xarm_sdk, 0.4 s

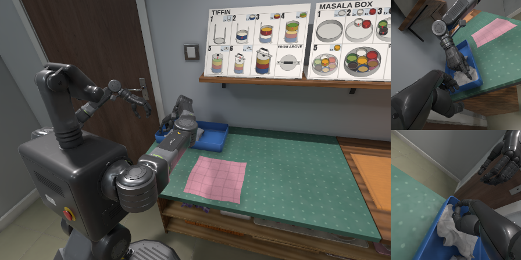R 584 106 839, 0 -2 -100, -18 98 -2, 0, tips 33 78 94, 29 110 121, 5 40 64, -10 38 58, -22 38 55. L 550 267 933, 5 -9 -100, -47 88 -10, 32, tips 15 -23 125, 21 -70 126, 4 -71 125, -12 -71 121, -27 -73 110. Base. Camera -180 -563 1509, 70 45 -55, 51 -86 -7
right.set_servo_cartesian([583.7, 106.2, 839.4, -178.6, -0.1, -169.9])
right.set_gripper_position(0)
right.move_thumb(33.2, 77.7, 94.3)
right.move_index(29.2, 109.7, 121.3)
right.move_middle(5.2, 40.3, 64.3)
right.move_ring(-9.5, 37.9, 58.3)
right.move_little(-21.6, 37.5, 54.7)
left.set_servo_cartesian([550.0, 266.9, 933.2, -174.3, 0.0, -151.8])
left.set_gripper_position(285)
left.move_thumb(15.3, -23.5, 124.7)
left.move_index(20.9, -70.5, 125.7)
left.move_middle(3.8, -70.8, 125.0)
left.move_ring(-12.2, -71.0, 121.3)
left.move_little(-27.5, -73.1, 109.5)
base.move(0.0, 0.0, 0.0)

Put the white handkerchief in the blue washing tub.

right.set_servo_cartesian([581.9, 109.7, 809.4, -178.5, 0.0, -169.9])
right.move_index(29.2, 109.5, 121.3)
right.move_middle(5.2, 40.3, 64.2)
right.move_ring(-9.6, 37.9, 58.2)
right.move_little(-21.3, 37.6, 54.6)
left.set_servo_cartesian([550.1, 266.8, 933.3, -174.3, 0.0, -151.8])
left.move_thumb(15.2, -23.6, 124.7)
left.move_index(21.1, -70.1, 125.6)
left.move_middle(3.8, -70.8, 124.9)
left.move_ring(-12.9, -70.2, 121.2)
left.move_little(-27.4, -73.1, 109.5)
